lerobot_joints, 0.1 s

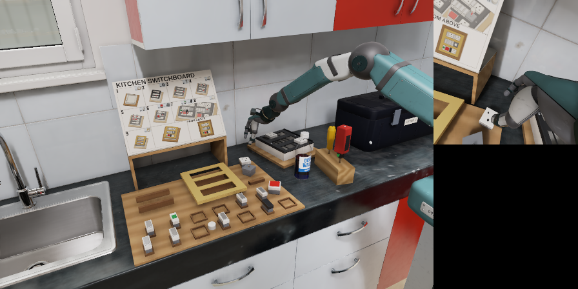R joints 77 54 72 12 32, 263 -721 147, 35 -9 -93, -20 -98 2, 33, tips 15 14 124, 15 80 125, 6 44 74. Torso joints 698. Base. Camera 807 279 652, -33 -84 -42, -92 39 -6
{"j1.pos": 76.6, "j2.pos": 53.9, "j3.pos": 71.9, "j4.pos": 11.6, "j5.pos": 32.0, "grip.pos": 34, "thumb_x.pos": 15.2, "thumb_y.pos": 14.0, "thumb_z.pos": 124.2, "index_x.pos": 15.3, "index_y.pos": 79.6, "index_z.pos": 125.4, "middle_x.pos": 6.0, "middle_y.pos": 43.6, "middle_z.pos": 74.2, "t1.pos": 698.3, "forward.pos": 0.0, "left.pos": 0.0, "turn_left.pos": 0.0}

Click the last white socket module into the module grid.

{"j1.pos": 76.4, "j2.pos": 57.6, "j3.pos": 70.3, "j4.pos": 9.3, "j5.pos": 32.0, "grip.pos": 34, "thumb_x.pos": 15.1, "thumb_y.pos": 14.3, "thumb_z.pos": 124.4, "index_x.pos": 15.4, "index_y.pos": 79.8, "index_z.pos": 125.2, "middle_x.pos": 6.0, "middle_y.pos": 43.7, "middle_z.pos": 74.2, "t1.pos": 698.2, "forward.pos": 0.1, "left.pos": 0.0, "turn_left.pos": 0.0}
